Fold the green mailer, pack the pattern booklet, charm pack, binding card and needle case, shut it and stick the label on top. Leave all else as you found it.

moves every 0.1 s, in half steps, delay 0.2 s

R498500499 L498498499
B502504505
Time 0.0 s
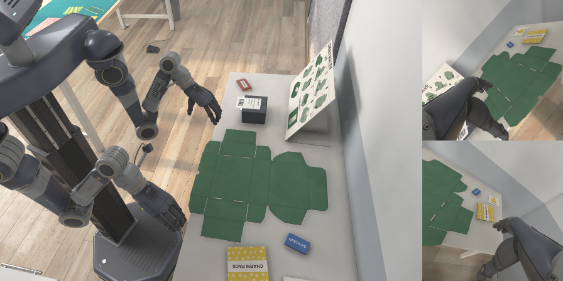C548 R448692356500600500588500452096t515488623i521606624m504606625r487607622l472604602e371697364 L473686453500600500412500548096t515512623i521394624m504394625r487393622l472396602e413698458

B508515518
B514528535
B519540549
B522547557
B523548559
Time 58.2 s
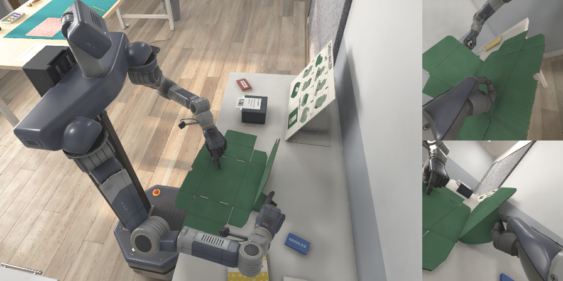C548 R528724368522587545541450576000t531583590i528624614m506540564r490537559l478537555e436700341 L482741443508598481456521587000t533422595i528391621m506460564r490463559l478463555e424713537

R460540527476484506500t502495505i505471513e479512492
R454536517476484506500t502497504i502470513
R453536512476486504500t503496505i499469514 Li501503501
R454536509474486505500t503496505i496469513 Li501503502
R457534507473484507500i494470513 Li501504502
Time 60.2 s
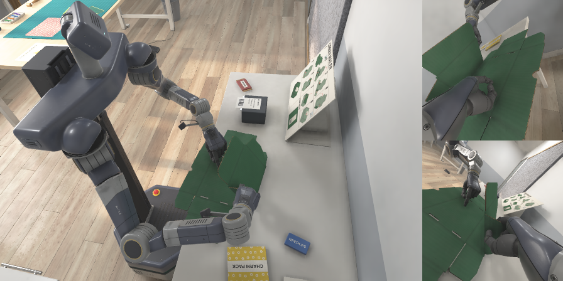C548 R508721378509596527525471592002t537556613i531607622m505539562r490537559l478537555e428702337 L482741444509598481456521587000t533422595i529388621m506460564r490463559l478463555e423713537

Rt498458503
Rt498465498 Li500511504
Rt498480497
Li500511504
Li500511504
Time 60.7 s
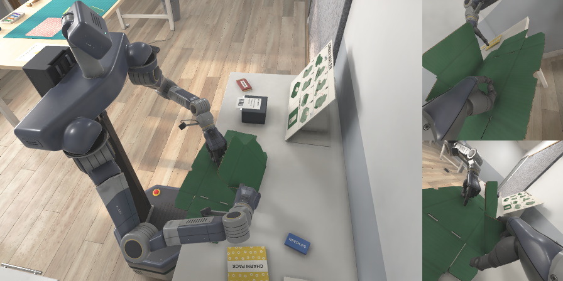C548 R508721378509596527526472592062t537497624i532608622m505539562r490537559l478537555e428702337 L482741444509598481456521587000t533422595i530388621m506460564r490463559l478463555e424713537

Li500511504
Li500512504
hold
R502512492497504503500
R497496487497508503500 Li500512504
R494480484498512501500e485496486
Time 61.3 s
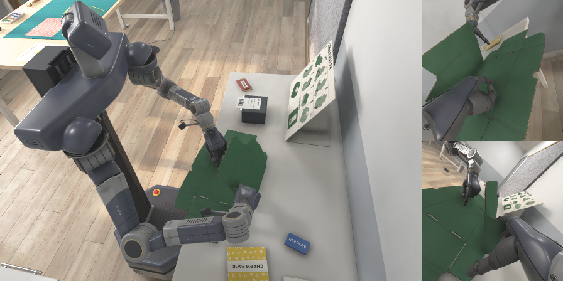C548 R508721377509596526527473592072t536487622i532608622m505539562r490537559l478537555e428703337 L482741443509598481456521587000t533422595i529389621m506460564r490463559l478463555e423713537

R491466485498514499500i499496501e484492483
R496460484500512500500i500498501
R507458483500512500500 Li498512504
R519458484500510500500
R526456482500510500500i500496501
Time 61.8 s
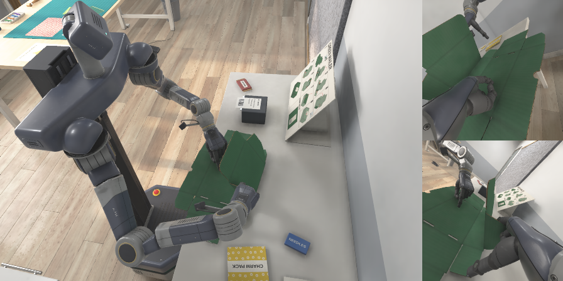C548 R507712373511597523539474588071t536487622i531606623m505540562r490537559l478537555e425700334 L482741443508598481456521587000t533422595i530389621m506460564r490463559l478463555e424713537

R527454482502512501500m500500501
R527452482502512501500
R524452480500514500500t499500500
R522450479501516498500e510468484 Li499513503
R511456468498516499500t499499500
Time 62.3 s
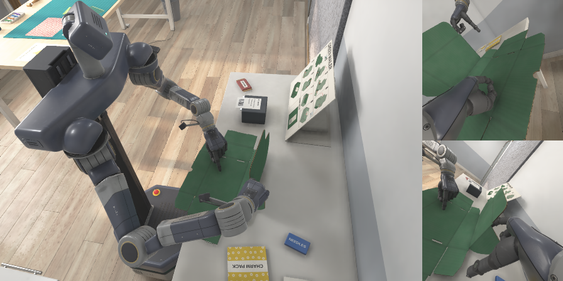C548 R514699369513597522549474583069t536487622i531602624m505540563r490537559l478537555e431693331 L482741443508598481456521587000t533422595i529390621m506460564r490463559l478463555e424713537

R492466452497516503500
R477476440497516503500 Li498514504
R468482434495516503500 Li498512504
R474488450495510503500
R489496478 Li498513505
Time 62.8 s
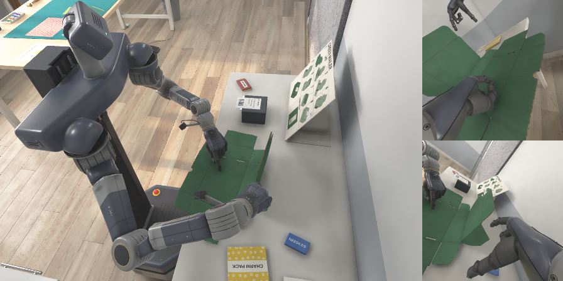C548 R511689355515597517562477575070t535486622i531602624m505540563r490537559l478537555e427687325 L482741443508598481456521587000t533422595i529390620m506460564r490463559l478463555e424713537

R499502496
Li499514505
hold
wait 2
R502502499
R503504497
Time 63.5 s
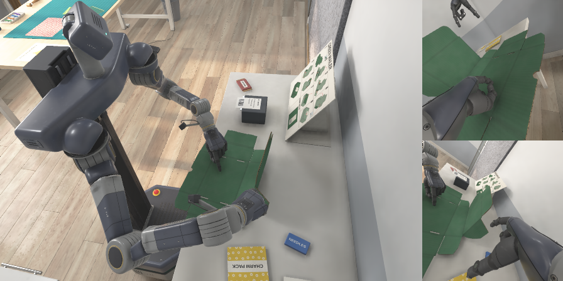C548 R510689352514598516563479575070t535486622i531602624m505540563r490537559l478537555e426687325 L482741443508598481456521587000t533422595i529390621m506460564r490463559l478463555e424713537

hold
hold
R500500500t500506502i499503499 Li498514504
Rt499569494i498507498
Rt498586478i498507498
hold
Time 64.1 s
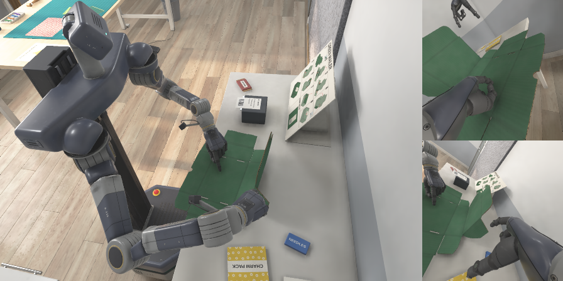C548 R510689352514598516563479575066t535491623i530604623m505540563r490537559l478537555e426687325 L482741443508598480456521587000t533422595i529390621m506460564r490463559l478463555e424713537

Rt499531479 Li499514504
Rt500509490
Rt499506492
Rt500505494
hold
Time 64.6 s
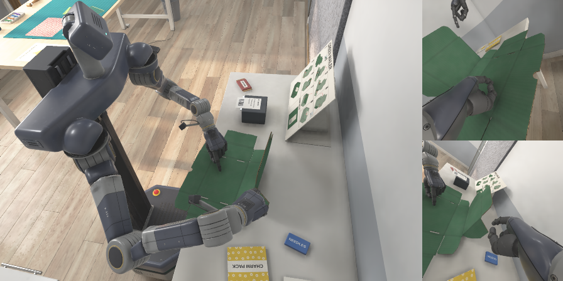C548 R510689352514598516563479575000t533574599i529610622m505540563r490537559l478537555e426687325 L482741443508598480456521587000t533422595i529390621m506460564r490463559l478463555e424713537

hold
R474510503499506502500
R437522510498512501500e441538497
R413528514498516501500e421550502
R407528515499516504500e420554512
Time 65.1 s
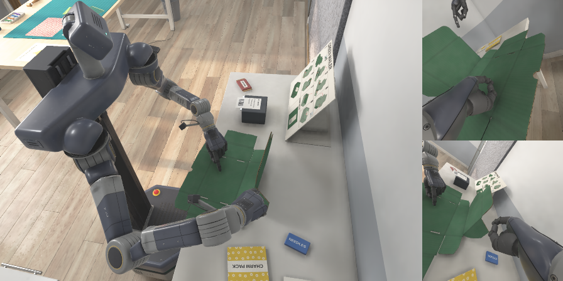C548 R508690352514598515565479573000t533578594i529610622m505540563r490537559l478537555e424689325 L482741443508598480456521587000t533422595i529390621m506460564r490463559l478463555e424713537

R412532520499516504500e426552520
R421536526499516504500
R438542539499516504500
R455550554498514506500
R466556565499514504500
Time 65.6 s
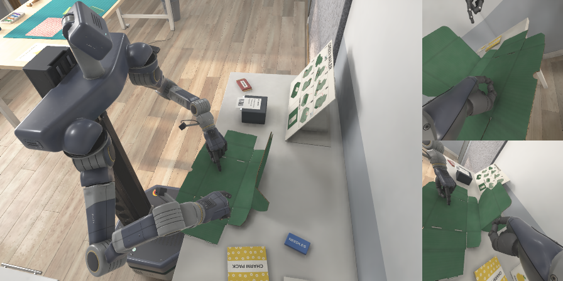C548 R482700359515598511577482561000t533578594i529610622m505540563r490537559l478537555e399707332 L482741443508598481456521587000t533422595i529390621m506460564r490463559l478463555e424713537

R471558571499514504500
R472558573499514504500
R474560574499514502500e463556606
R479548563499512502500
R485532541499508502500
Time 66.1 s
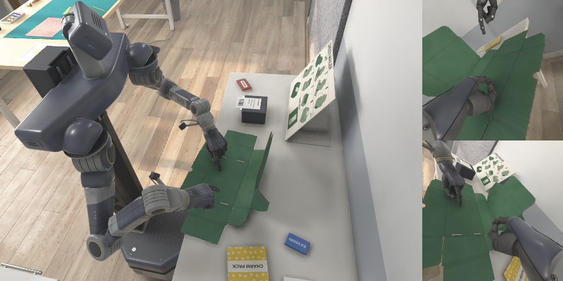C548 R473715378513599508585485550000t533578594i529610622m505540563r490537559l478537555e389723355 L482741443508598481456521587000t533422595i529390621m506460564r490463559l478463555e424713537

R488526530499506502500e481520578
R491524527498506499500e471506540
R493524527498506499500e454482463
R490536528499506502500e442456406
R488552530501504502500e445444396
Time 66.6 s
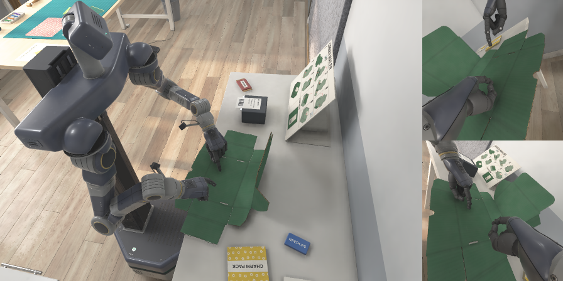C548 R469723388513599506589485543000t533578594i529610622m505540563r490537559l478537555e384728371 L482741443508598481456521587000t533422595i529390621m506460564r490463559l478463555e424713537

R490560520e456448418
R498560508e470456442 L499526502i499515505
R502550501e483464456 L501518502
R501538498e494472461 L501510502
R507522496500498500500e507480465 L499508502513496506500
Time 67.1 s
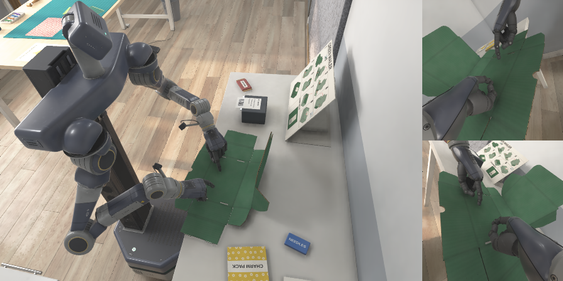C548 R467738395512599505590487541000t533578594i529610622m505540563r490537559l478537555e371714347 L482741443508598481456521587000t533422595i529390621m506460564r490463559l478463555e424713536

R517514492499492502500i500499500e525486469 L501510502511490505500
R525514492497488503500i499498500e537492470 L503514503510490503500i498513504
R529514491497488505500e543494472 L505516503508488502500
R529512491497490505500i498499501e544494476 L507516504508488502500
R529512491495490505500i498500501e542496482 L509516506508488502500i497508502
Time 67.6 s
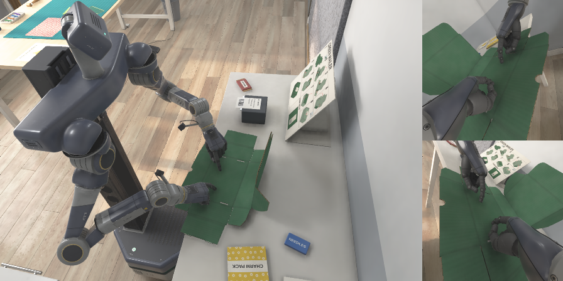C548 R469740394514599508588484546000t533578594i530610621m505540563r490537559l478537555e374709339 L482740442508598484451518586000t533422595i530393623m506460564r490463559l478463555e424715534

R529512491497488505500i497498501e539498486 L509516506507486504500i496506501
R529510491497488505500i497497502 L509516505507484504500
R520510493i496496502 Li495510502
R510510494495498503500 Li495507502
R503498497 L505504505
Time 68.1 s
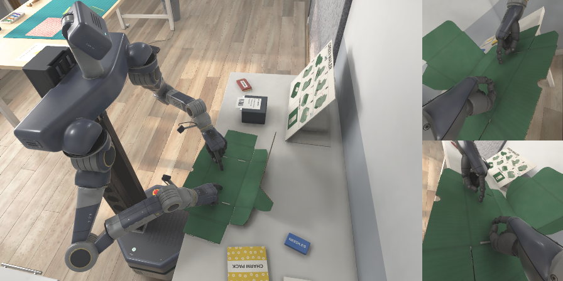C548 R477740392513599510581484556000t533578594i530613620m505540563r490537559l478537555e385707333 L483740442510598485441518579000t533422595i530394623m506460564r490463559l478463555e421717531

R501482496i496495502 L505486505i495505502
R501470498497504503500i497495502 L503472503i496504501
R498462501i500499500 L499464502i499499499
R496472501i502502499 L496472501i503493498
R495488503 Li503492498e503506488
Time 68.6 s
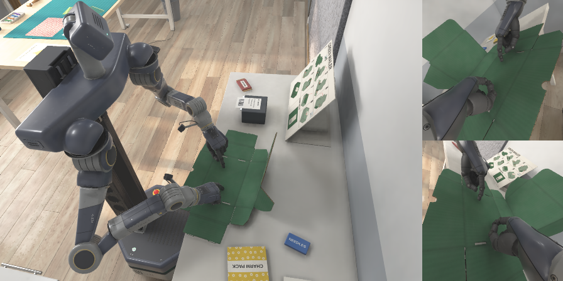C548 R478737392512599508581486556000t533578594i526608622m505540563r490537559l478537555e387707332 L484737443508599488440515579000t533422595i525399624m506460564r490463559l478463555e423718529

L498498499i503494498
Ri501501500
hold
hold
hold
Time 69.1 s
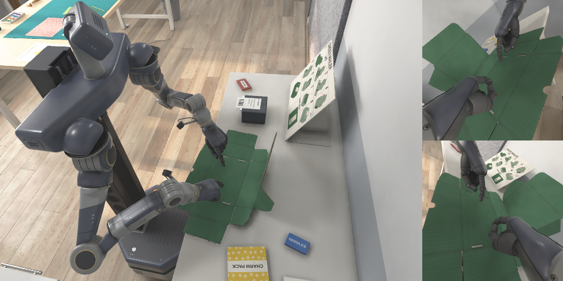C548 R477733392512599508582486556000t533578594i529610622m505540563r490537559l478537555e388706332 L484733443508599488440514579000t533422595i529390621m506460564r490463559l478463555e424720527

R496498501 L500500500
hold
hold
R456498493499492502500 L522488527498512499500
R415494484498484501500 L544476551495524497500
R402492480498482501500e401426474 L551468557491530495500
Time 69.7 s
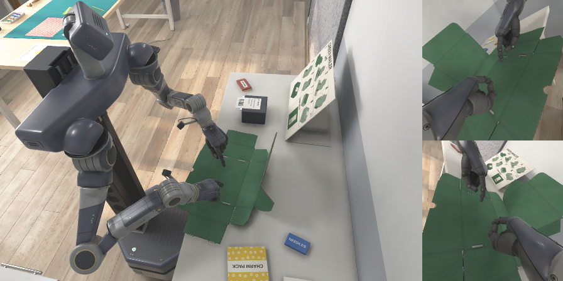C548 R476733392511599508581486557000t533578594i529610622m505540563r490537559l478537555e388706332 L484733443508599488441514580000t533422595i529390621m506460564r490463559l478463555e424720527

R399494481499480502500e409384459 L551468557491528495500
R400496480499480502500e420352460 L553468556491528495500
R402496480499482504500e431342473 L553468556491528495500
R410498482499482504500e454344488 L554472554491526495500
R423500486499486502500e481350493 L554478552490526497500e523484508
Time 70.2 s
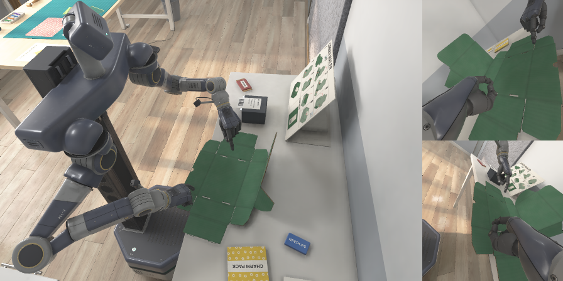C548 R449731386509599508570488570000t533578594i529610622m505540563r490537559l478537555e363681324 L499724459507597479465523591000t533422595i529390621m506460564r490463559l478463555e433709539

R453508491499492502500e503404495 L558488545490524497500e548478500
R480518497e512466495 L565500536490520497500e556476500
R492520500e515492491 L568506533490518499500
R492518500e512496493 L566506532492518500500
R489520501e512498493 L565506534492518498500
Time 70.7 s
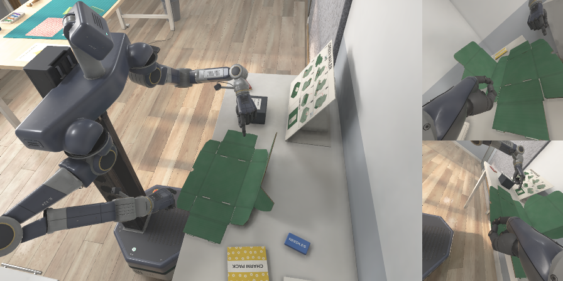C548 R435734384506599508564490576000t533578594i529610622m505540563r490537559l478537555e359651321 L518721472503594467488533594000t533422595i529390621m506460564r490463559l478463555e449701541

R491520504e513500491 L562504533490518497500
R496520501e514510493 L549502526492512498500
R503522497e515512490 L533502517496508499500
R516514496e522516487 L514502508
R526504497e527514484 L501500502
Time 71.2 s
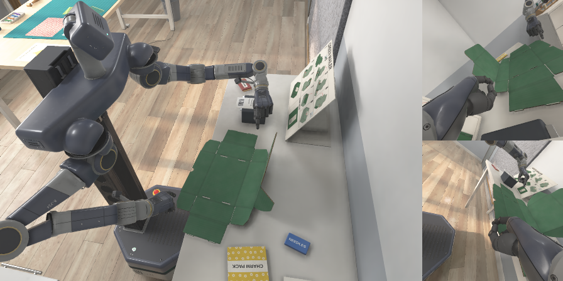C548 R434740384506600508564490576000t533578594i529610622m505540563r490537559l478537555e362652319 L533722479499591460502540591000t533422595i529390621m506460564r490463559l478463555e464693536

R529500493e529508485
R531500494 L498500501
R533500494i500501499
R529496493
R512478495
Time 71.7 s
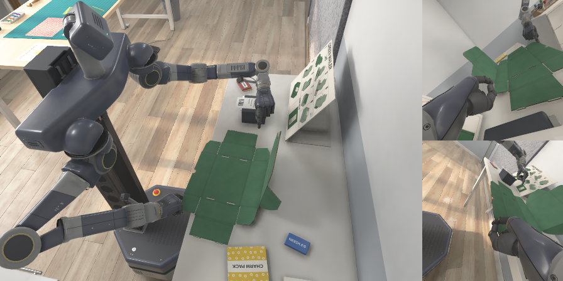C548 R441741382506600508564490576000t533578594i529610622m505540563r490537559l478537555e369655316 L534722479499592460502540592000t533422595i529390621m506460564r490463559l478463555e464693536

R500454500
R520442501501502498500i499500500e511466499
R548442505501504498500e539476488
R558464524500508500500e572494480
R556486546502514499500e574542480
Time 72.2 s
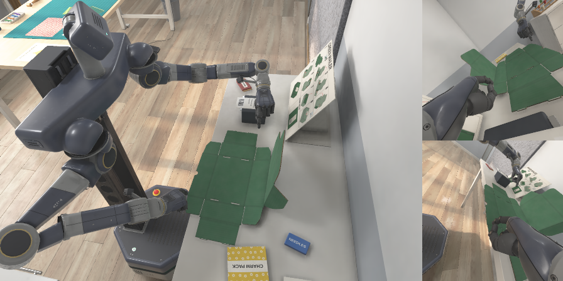C548 R448731382507599508565490576000t533578594i529611621m505540563r490537559l478537555e372650315 L533722479499592460502540592000t533422595i529390621m506460564r490463559l478463555e464693536

R555494564503516497500e569602489
R559496574503520495500
R564498579503524495500
R567500582503526495500
R568500580502524494500e604632567
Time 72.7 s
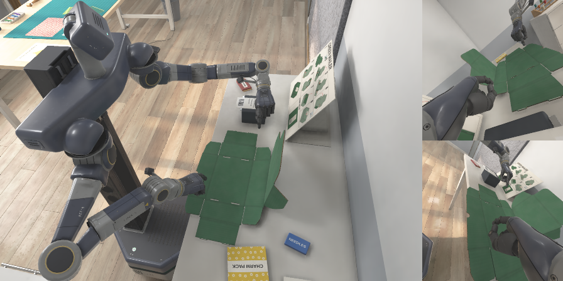C548 R467727399510599509576486564000t533578594i528611621m505540563r490537559l478537555e397676314 L534722479499592460502540592000t533422595i529390621m506460564r490463559l478463555e464693536

R566500580501524496500e603608579
R548502562502518499500e579568567
R519502530501508498500e535528532
Re506506508
hold
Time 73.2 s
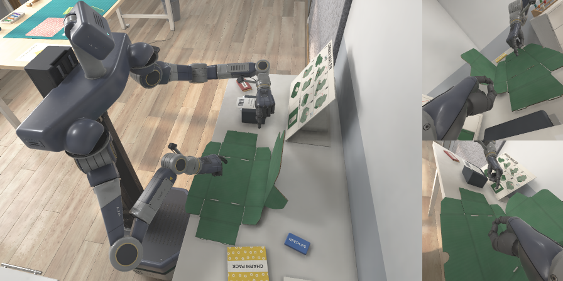C548 R482727417514599509585484549000t533578594i528611621m505540563r490537559l478537555e418699329 L534722479499592460502540592000t533422595i529390621m506460564r490463559l478463555e464693536

hold
hold
hold
R501498498
hold
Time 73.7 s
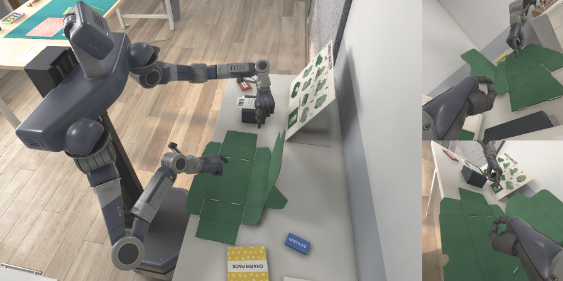C548 R481727417515599508585483549000t533578594i528611621m505540563r490537559l478537555e419699330 L534722479499592460502540592000t533422595i529390621m506460564r490463559l478463555e464693536

hold
hold
L535506476502498501500
R498500499 L570514455504498499500
R501504498 L579518444504498499500
R500510500501502498500 L567520443504498499500
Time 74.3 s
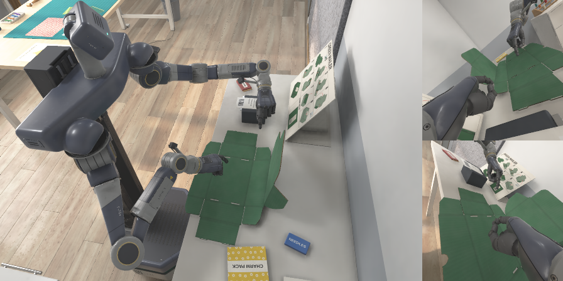C548 R482727417515599508585483549000t533578594i528611621m505540563r490537559l478537555e419699330 L539723476499592461502539592000t533422595i529390621m506460564r490463559l478463555e471690530

R498520501501506496500 L542524443
R497530503503508497500 L519526445
R499536504503508497500 L506528446501500498500
R501538502501508498500 L504530447
R502534501501506498500 L498528452500502500500e515498467
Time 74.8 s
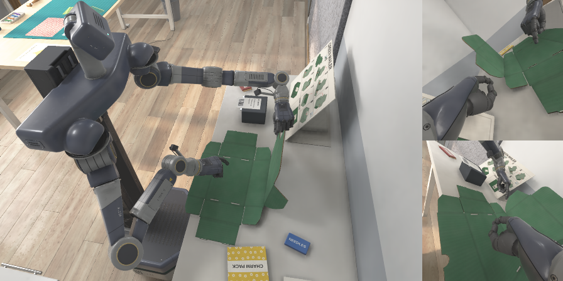C548 R482733417517598509587481545000t533578594i528611621m505540563r490537559l478537555e414705332 L552730461499593463501537593000t533422595i529390621m506460564r490463559l478463555e482686514

R500530500 L493524457500504500500
R498526501 L492520461501504498500
R498524501 L489518464501504498500
R498524499i501499501 L486518465500504500500
R498530499 L488518468500506500500
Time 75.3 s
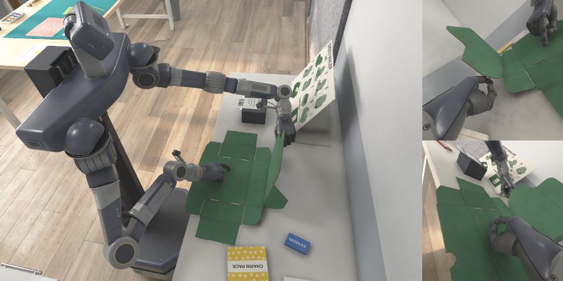C548 R483741417519598509588479542000t533578594i528612620m505540563r490537559l478537555e410708334 L552738448498593463504537593000t533422595i529390621m506460564r490463559l478463555e484687506

R501528498i502496502 L485514479500506500500
R501526498 L479508492500506500500
Ri501492503 L479504503
L480498505500502500500
Ri501490504 L480494505500504500500
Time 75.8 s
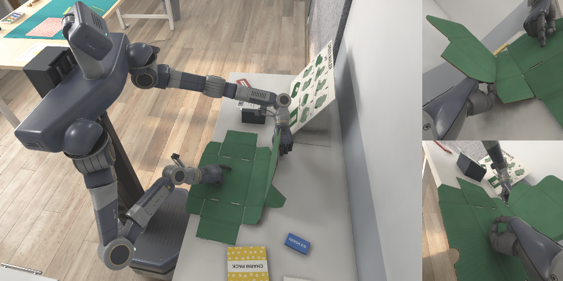C548 R483743417522597512587475542000t533578594i529618618m505540563r490537559l478537555e407708334 L547741442497593463509537593000t533422595i529390621m506460564r490463559l478463555e483689504

Ri501489505 L480492505
Ri501489505 L480486507502502501500
Ri501488505 L478482506504504499500t502502502
Ri501487506 L474480505
Ri501486506 L471478507504506499500t503503504
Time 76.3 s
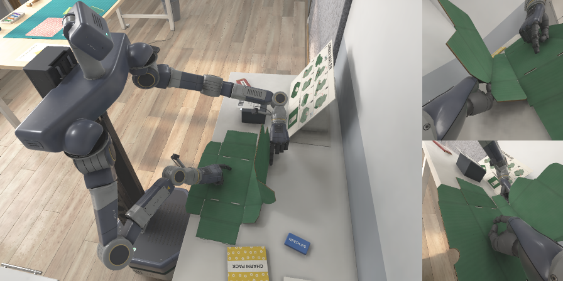C548 R483743417523597512587474541000t533578594i529617618m505540563r490537559l478537555e406709334 L543738443496593464510536593000t531420592i529390621m506460564r490463559l478463555e480692511

L469476506507506498500t503504505e492494529
Ri500484506 L471476507507506498500t503504506
Ri500483506 L480486505t503504506
Ri500482506 Lt502504504
Ri500481507
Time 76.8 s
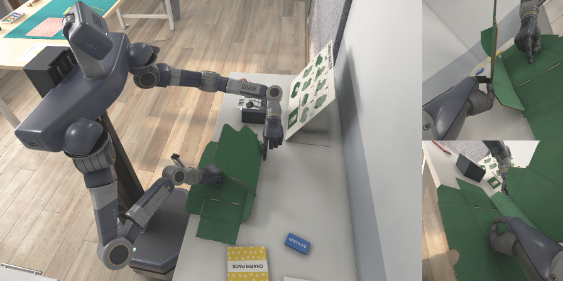C548 R483743417523596512587474541000t533578594i529616619m505540563r490537559l478537555e406708334 L536731445495595469514532594000t533422594i529390621m506460564r490463559l478463555e477691518

Ri500480507
Ri499479507 L495500503502502499500
Ri500481506 L483492510504504499500
Ri499480506 L469482515507506498500
L461482514507508498500t501502503
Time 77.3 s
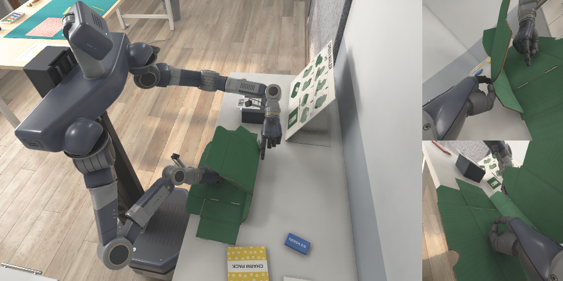C548 R483742418523596513587473541000t533578594i529614620m505540563r490537559l478537555e406709334 L535730446495595470515530594000t533423595i529390621m506460564r490463559l478463555e477691519

Ri499479506 L457488513509508498500
Ri499478506 L455496513509506498500t501500500
Ri499478506 L453502512509504498500t501499499e480504528
Ri499477506 L456510511511504499500
Ri499477506 L456518509513504497500t500499499i503501501
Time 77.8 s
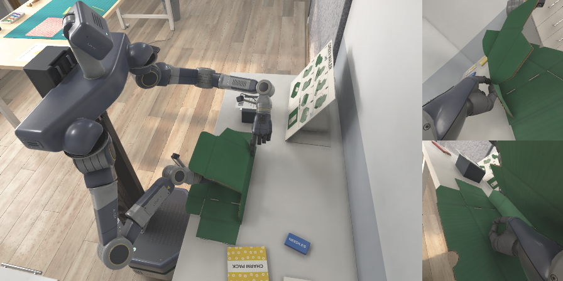C548 R483742418524596513587473541000t533578594i529613620m505540563r490537559l478537555e406709334 L524727449496597478519522596000t533424597i525389621m506460564r490463559l478463555e472692527

Ri499476506 L461526508513504497500t500499499i507503502
L464532505515506500500t499499498i510505502
Ri498477505 L476528504513504499500i508505502
L481530503511504499500i508506502
L483528502
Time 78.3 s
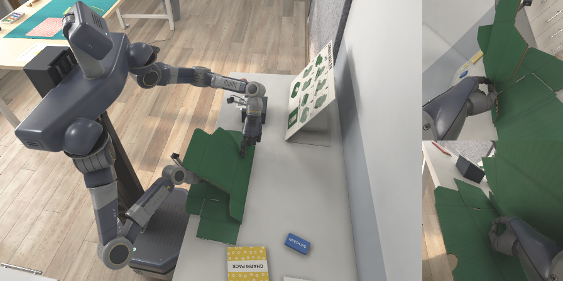C548 R483742418524596513587473541000t533578594i529610621m505540563r490537559l478537555e406709334 L516731452498599486519514597000t533423595i524386620m506460564r490463559l478463555e468694530

Li510508503
Lt500501502i511510504
Lt500502503i512511504
L486524496i512512504
R495516495491498512500 L482528497t500502503i513513504
R493502494491498510500 L476534498513508499500t499502503i514514504
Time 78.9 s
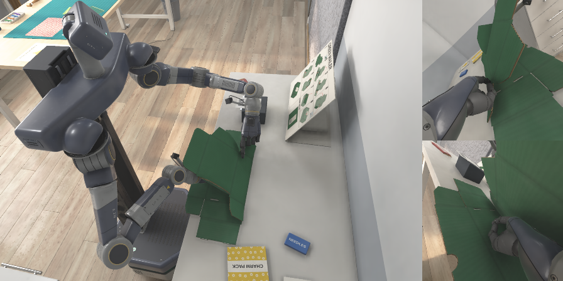C548 R483742418524596513587473541000t533578594i529610621m505540563r490537559l478537555e406709334 L516732453498599485517515597000t533421593i523384619m506460564r490463559l478463555e466695531

R493490494492496506500e528482489 L471538499515506498500t499503504i514516505
R493484496495494503500 L471540501i514517505
R493478496502494494500i497485503 L473544501t499506507i514518505
R493476496506494485500i498492501 L477548502i513523507e500498500
R492474498512492476500i500508499l500501500 L479548501t499506507i511525508
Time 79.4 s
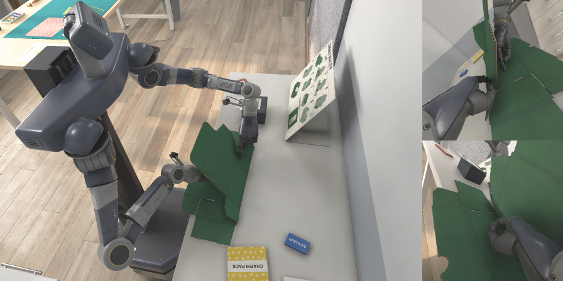C548 R482739418523596512586474544000t533578594i529594625m505540563r490537559l478537555e408706332 L513733452498599485515516598000t533419591i525381618m506460564r490463559l478463555e463697532

R492474500516490471500i501514497 L479550501519510497500i511527509
R492472500518490470500i501515497 Lt500508509i511529509
R496468501518492472500i501511497 Lt500508510i511530509
R504466501517492474500i501509497 Lt500509511i511532509
R512464501519490474500 Li511533509m500499501
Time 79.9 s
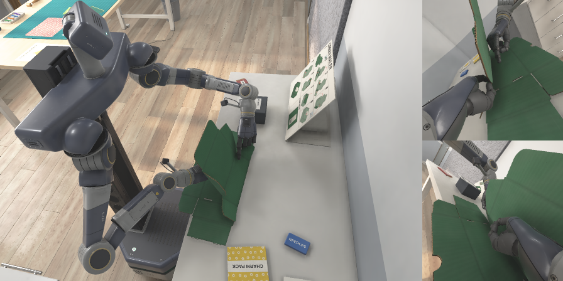C548 R481731418546584528572446544000t533578594i528603624m505540563r490537559l478538555e388706331 L512734452498598482513518597000t532419591i526379616m506460564r490463559l478463555e461698533

R517464498519490474500l500499500 L481548501t500510512i511535509
R519466497516492477500 Lt500510513i511536509
R513480499509496488500 Lt500511513i510538509
R504492501503498497500 Lt500512514i510539509
Lt501512514i510541509
